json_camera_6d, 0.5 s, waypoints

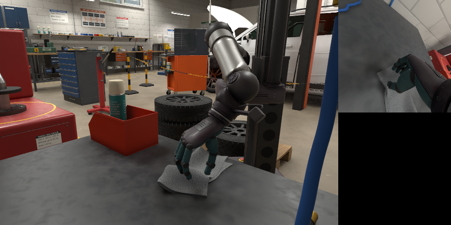R 71 147 587, -1 95 30, -95 8 -29, 36, tips 16 21 125, 21 72 125, 4 71 125, -13 72 122, -28 74 109. Camera 346, 0 -97 -26
{"arm": {"position": [0.071, 0.147, 0.587], "rotation": [0.299, 0.292, -0.909, -0.954, 0.078, -0.289], "gripper": 0.036, "thumb": [0.016, 0.021, 0.125], "index": [0.021, 0.072, 0.125], "middle": [0.004, 0.071, 0.125], "ring": [-0.013, 0.072, 0.122], "little": [-0.028, 0.074, 0.109]}}

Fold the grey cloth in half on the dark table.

{"arm": {"position": [0.117, 0.114, 0.660], "rotation": [0.477, 0.280, -0.833, -0.878, 0.127, -0.461], "gripper": 0.035, "thumb": [0.016, 0.022, 0.125], "index": [0.021, 0.071, 0.125], "middle": [0.004, 0.071, 0.125], "ring": [-0.013, 0.072, 0.122], "little": [-0.028, 0.074, 0.109]}}
